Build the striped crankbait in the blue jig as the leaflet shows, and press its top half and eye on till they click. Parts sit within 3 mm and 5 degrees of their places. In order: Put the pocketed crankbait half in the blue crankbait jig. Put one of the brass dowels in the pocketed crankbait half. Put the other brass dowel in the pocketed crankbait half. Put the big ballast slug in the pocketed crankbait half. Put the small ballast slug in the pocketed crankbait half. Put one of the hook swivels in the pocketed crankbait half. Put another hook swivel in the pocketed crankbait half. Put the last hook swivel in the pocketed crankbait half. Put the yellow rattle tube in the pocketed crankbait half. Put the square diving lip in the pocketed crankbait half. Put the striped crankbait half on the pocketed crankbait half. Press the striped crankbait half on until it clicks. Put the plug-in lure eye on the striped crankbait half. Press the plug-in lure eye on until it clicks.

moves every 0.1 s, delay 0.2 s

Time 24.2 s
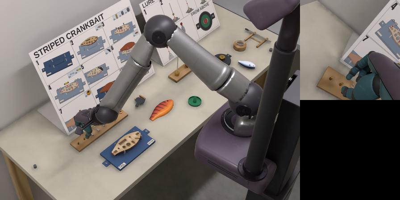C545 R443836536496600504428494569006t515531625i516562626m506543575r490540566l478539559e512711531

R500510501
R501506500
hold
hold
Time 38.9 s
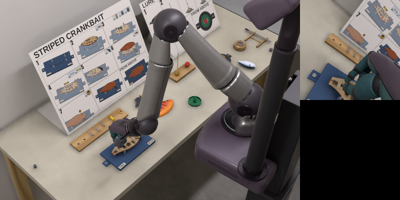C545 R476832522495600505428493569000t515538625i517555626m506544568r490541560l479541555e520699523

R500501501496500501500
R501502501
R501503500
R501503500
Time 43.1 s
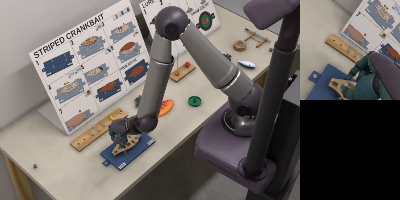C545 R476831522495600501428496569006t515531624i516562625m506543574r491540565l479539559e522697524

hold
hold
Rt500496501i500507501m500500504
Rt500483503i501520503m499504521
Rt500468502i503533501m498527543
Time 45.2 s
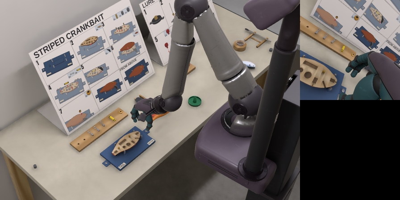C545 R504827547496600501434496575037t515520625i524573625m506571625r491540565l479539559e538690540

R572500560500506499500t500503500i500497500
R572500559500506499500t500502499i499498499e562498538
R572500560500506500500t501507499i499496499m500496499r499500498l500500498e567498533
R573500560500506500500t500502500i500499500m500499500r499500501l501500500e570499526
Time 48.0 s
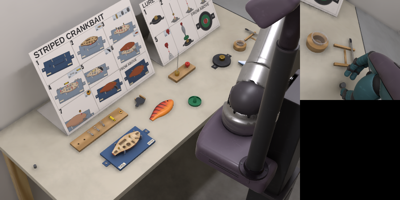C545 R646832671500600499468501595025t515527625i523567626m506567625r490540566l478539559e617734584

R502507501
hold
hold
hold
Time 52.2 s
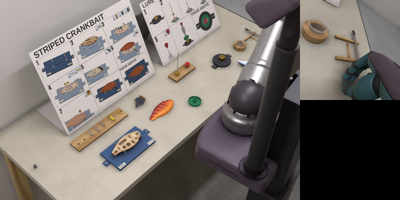C545 R647842673501600500469500595008t515535624i523557626m507560625r490541560l479540554e618742586

R494474494500499500500e498476494
R484466484500498500500
R472462474500496500500
R459466462500495500500
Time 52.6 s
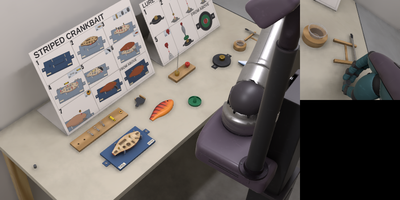C545 R645836672501600500468500595008t515535624i523557626m507560625r490541560l479540554e617735584

R449475454500495500500e486438476
R443485448499495500500e489445473
R440492446499494500500
R440497444499494500500
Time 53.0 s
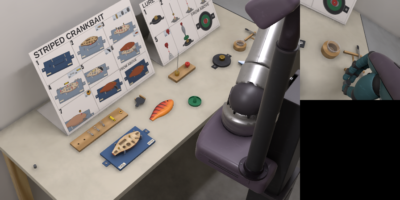C545 R631827659501600501464499593008t515535624i523557626m507560625r490541560l479540554e613716577

R440498444499494501500e500465472
R440499444499495501500
R440500444500494500500
R440500444500494500500
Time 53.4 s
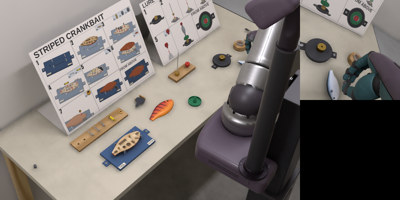C545 R612826642500600501458500591008t515535624i523557626m507560625r490541560l479540554e613703568

R441500445499494500500e518486473
R442500446499494500500e502486482
R444500448499494500500e479483492
R444501448499495500500
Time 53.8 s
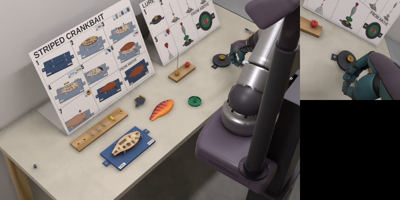C545 R594826626500600501453500588008t515535624i523557626m507560625r490541560l479540554e617698560

R443501447500495500500
R443500446500495500500
R443500446500495500500
R443499446500495500500
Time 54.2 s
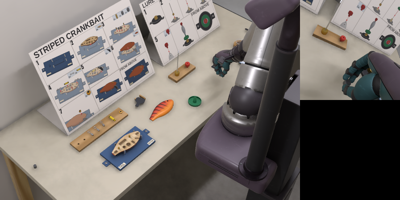C545 R575826609500600500448500585008t515535624i523557626m507560625r490541560l479540554e601692560

R442500446500495500500
R442500446500495500500
R442500445500495499500
R442500445500495499500
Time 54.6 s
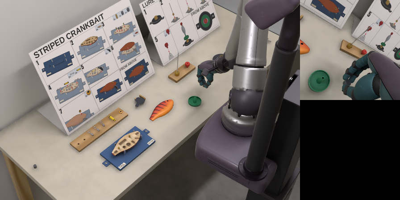C545 R557826592500600500443500582008t515535624i523557626m507560625r490541560l479540554e583688559

R442500445500495500500
R442500445500495500500
R443500445500495500500
R443500445500495500500
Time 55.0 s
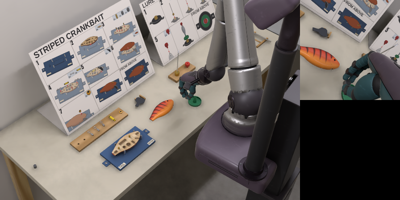C545 R536827573500600500438500578008t515535624i523557626m507560625r490541560l479540554e564687555

R443500445500494500500
R442500445500494500500e453502464
R442500445500494500500e457502462
R442500444499495500500e462503459
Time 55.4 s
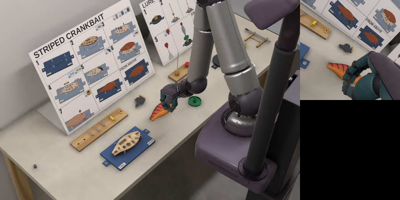C545 R519827558501600501434500575008t515535624i523557626m507560625r490541560l479540554e547688545

R442501445499495500500e465504458
R443502446499495500500e468507460
R446504448500495501500e469509464
R454507454500496501500e472512472
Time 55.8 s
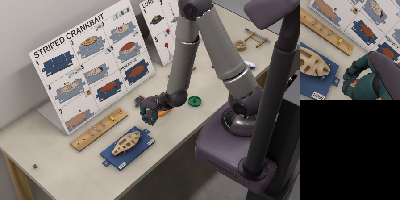C545 R500827541501600500430500571008t515535624i523557626m507560625r490541560l479540554e535689532

R463509463500497501500
R474511474500498500500
R484511484500498500500
R492511492
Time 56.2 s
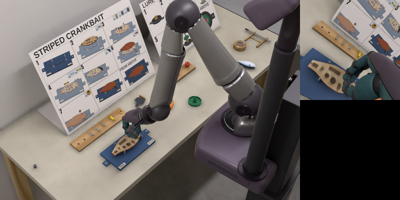C545 R486831528501600500427500568008t515535624i523557626m507560625r490541560l479540554e527693524

R497509497
R499507499
hold
hold
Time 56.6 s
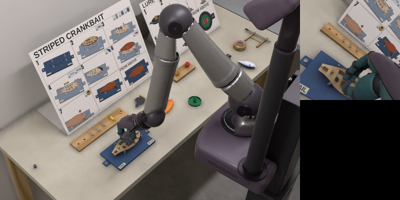C545 R485833526501600501426500567008t515535624i523557626m507560625r490541560l479540554e523696524

hold
R502499500
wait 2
R503499501500500502500
R504500501500500505500
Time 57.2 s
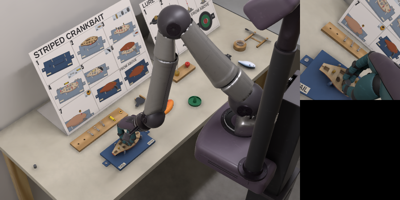C545 R485834526501600500426500567008t515535624i523557626m507560625r490541560l479540554e523697524

R505501500500500505500
R503502500
R502502500
R501503500500500501500
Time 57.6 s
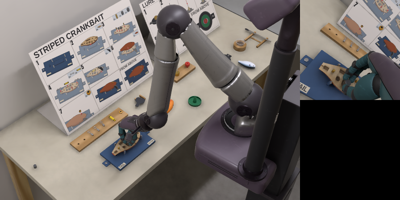C545 R485834526496600501426497567008t515535624i523557626m507560625r490541560l479540554e522698526

hold
R501502500
hold
R502501500
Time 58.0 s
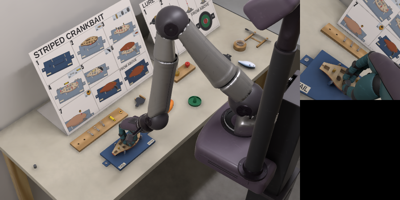C545 R485835526496600501426496567008t515535624i523557626m507560625r490541560l479540554e521699526

hold
hold
hold
R501500500
Rt500504499i500497499r500501499l500500499
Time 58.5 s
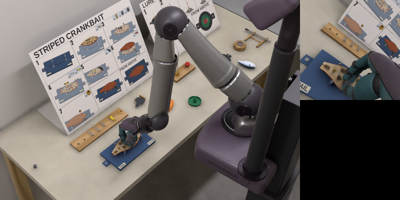C545 R485836526496600501426496567008t515535624i523557626m507560625r490541560l479540554e521699526

Rt500502500i500499500m500499500
Rt500499500i500501500m500501500r500499500l500500501
Rt500498500i500503500m500503500r500499501l500500501
Rt500496500i500505500m500505500
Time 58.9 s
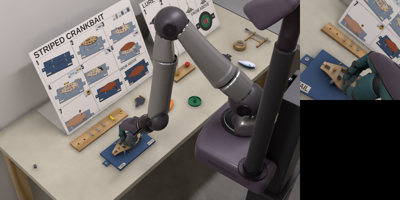C545 R485836526496600501426496567009t515534625i524557626m507560626r490541559l478540554e520700526

Rt500496500i500505500
Ri500505500m500502500r500500502l500500502
Rr500500504
Rr500500504
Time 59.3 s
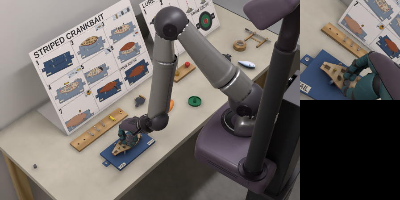C545 R485836526496600501426496567019t515530624i524563626m507565626r490541560l478540555e520700526

R502498501r500499503l500500502
R502495501r500500502
R502491501r500500502
R501488500l501499502
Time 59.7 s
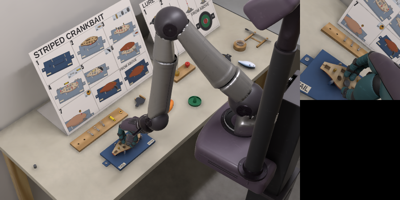C545 R485836526496600501426496567020t515530624i524565626m507565626r490540565l478540557e521699526

R501487500
R501487500
R501490500
hold
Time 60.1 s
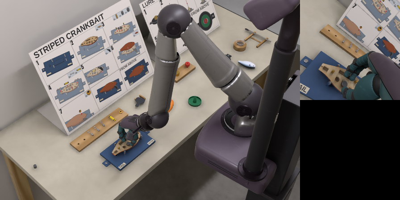C545 R485832526496600501426496567020t515530624i524565626m507565626r490540566l479539559e524696525

hold
hold
hold
hold
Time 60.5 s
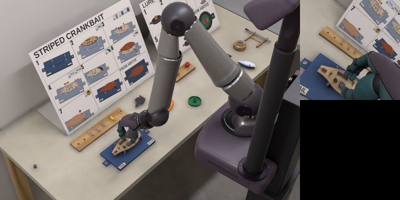C545 R485830526496600501426496567020t515530624i524565626m507565626r490540566l479539560e525695525

hold
R502499501
R503499502
hold
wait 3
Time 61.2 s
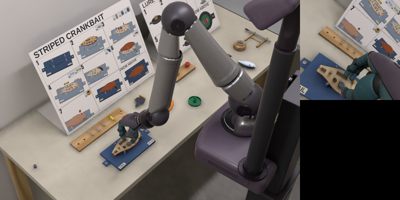C545 R486830527496600501426496567020t515530624i524565626m507565626r490540566l479539560e525694525

R494495498t500498500m500501500
R485491495
R468490491t500499500
R453492487
R437494483499500499500
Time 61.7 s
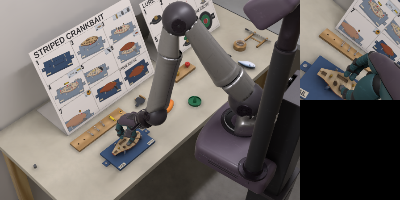C545 R482829525496600501426496567022t515528624i524565626m507566626r490540566l479539560e526693523

R427496480
R422497478e475522487
R419497477500500499500e472528492
R419498476
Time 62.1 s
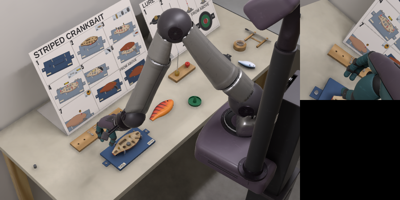C545 R460827520497600500426498568022t515528624i524565626m507566626r490540566l479539560e521697517

R419498477500500499500
R419499476
R420500478
R423502479499500500500
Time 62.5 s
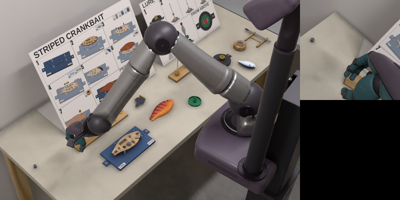C545 R434827512499600500426499568022t515528624i524565626m507566626r490540566l479539560e511709517

R429504481
R441508484500500500500
R455511488500500500500
R471513493
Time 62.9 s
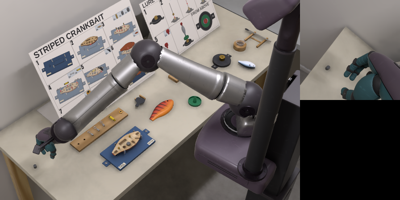C545 R410829506500600499426500568022t515528624i524565626m507566626r490540566l479539560e501726515

R484513496
R493511498
R498508500
R500505500
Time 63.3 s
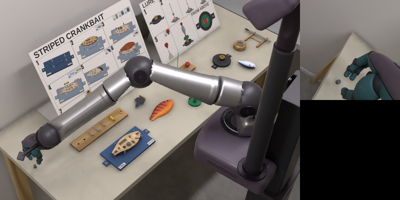C545 R402833504500600500426500568022t515528624i524565626m507566626r490540566l479539560e498736513

hold
R501500500500500500500
hold
hold
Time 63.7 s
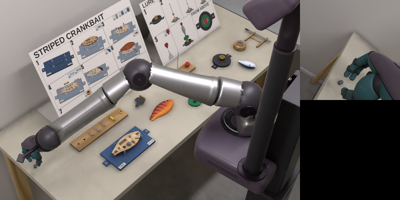C545 R402835504500600500426500568022t515528624i524565626m507566626r490540566l479539560e497737512

hold
R499506502
R496513503
R496519503
R497519502501500500500
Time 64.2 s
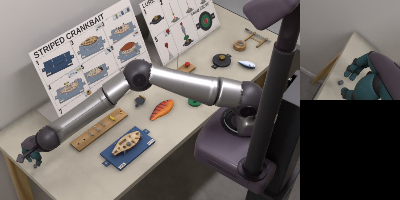C545 R401836504500600500426500568022t515528624i524565626m507566626r490540566l479539560e497739512

R499515501
R501511501
hold
hold
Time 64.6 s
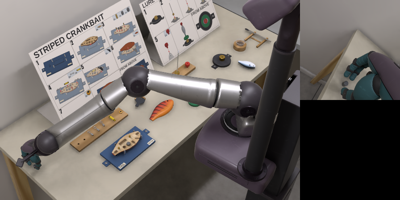C545 R400842505500600500426500568022t515528624i524565626m507566626r490540566l479539560e496744511

hold
R501499500
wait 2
Rt500505500i500494500m500494500
hold
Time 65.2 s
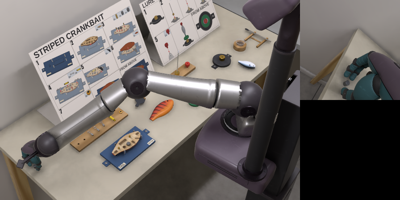C545 R400843505500600500426500568022t515528624i524565626m507566626r490540566l479539560e496745511

Rt500505500i500494500m500494500
Rt500505500i500494500m500494500
Rt500504500i500494500m500494500
Rt500505500i500493499m500494499
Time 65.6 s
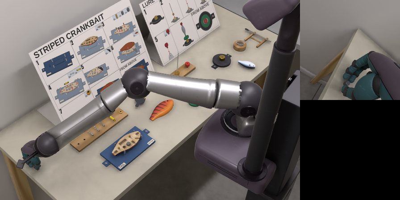C545 R400843505500600500426500568009t515534624i524557626m507558626r490540566l479539560e496745511

Rt500502499i499498499m500498499
Rt500505498i499499499m499498498r500500498l500500498
Rr500500497
Rl500500497
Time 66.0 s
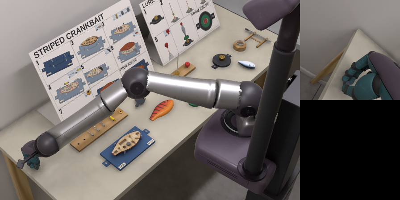C545 R400843505500600500426500568004t515536624i524553625m507556626r490540566l479539559e496745511

Rt500503499r500500497
hold
Rr500501498l500501499
hold
hold
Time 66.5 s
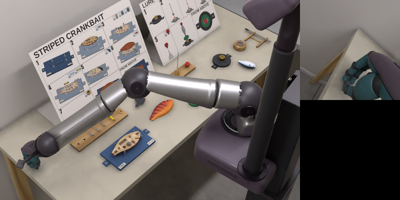C545 R400843505500600500426500568003t515536624i523554625m506556625r490541561l478540556e496745511

R502495500
R502491500
R505484501
R510478502
R525472505e511458507
R541470509e517444510
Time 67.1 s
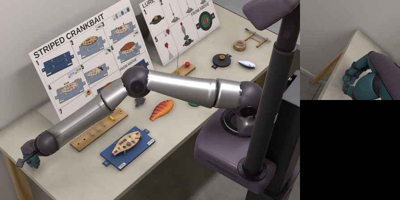C545 R401840505500600500426500568003t515536624i523554625m506556625r490541561l478540555e496741512

R558474514e523436511
R569482517e527438510
R575489518t499504499r499500499l501500499e529443507
R578495519i500498499m500497499e529450503
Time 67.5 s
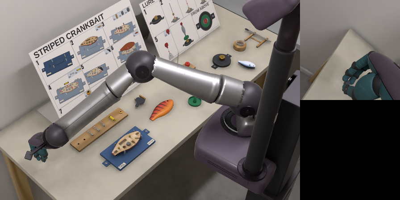C545 R413831507499600501426499568003t515536624i523554625m506556625r490541561l478540555e503722515

R579498518t499505499r500500498
R580499518l500501499
R579499518r500501499
R579500518
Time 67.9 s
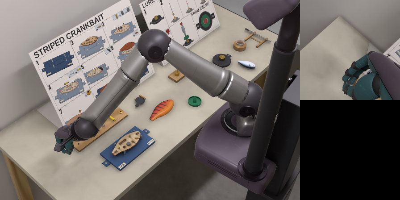C545 R437830513499600501426499568003t515537624i524553625m506556626r490541560l479540554e512707516

R578500517
R576501517
R568502515
R557503513
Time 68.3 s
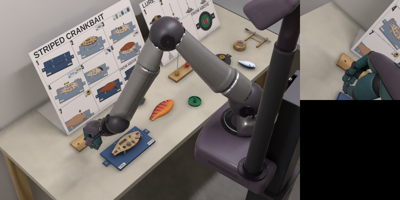C545 R461830519499600501426499568003t515537624i524553625m506556626r490542559l478541554e520698516

R542504509
R530505506
R519505504
R511506502
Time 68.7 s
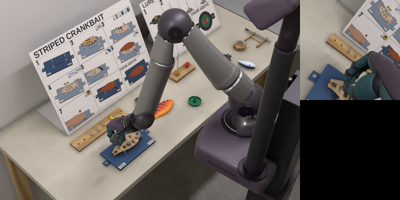C545 R478831523500600500426499568003t515537624i524553625m506556626r490542559l478541554e523695519

hold
hold
hold
hold
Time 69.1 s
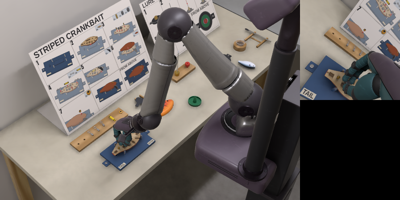C545 R481833523500600500426500568003t515537624i524553625m506556626r490542559l478541554e522696520

R502501500501500500500
R502502500502500501500
R501503499
R501503499
R501503500
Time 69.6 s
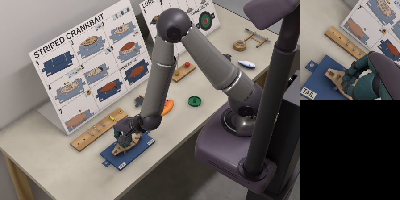C545 R481833523500600502426499568003t515537624i524553625m506556626r490542559l478541554e521697519

R501503500
R501503500
R501503500
R501503500
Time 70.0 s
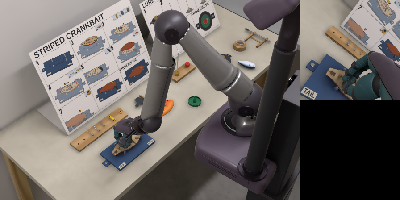C545 R481834523499600502426498568003t515537624i524553625m506556626r490542559l478541554e520698519

hold
R502502501
hold
hold
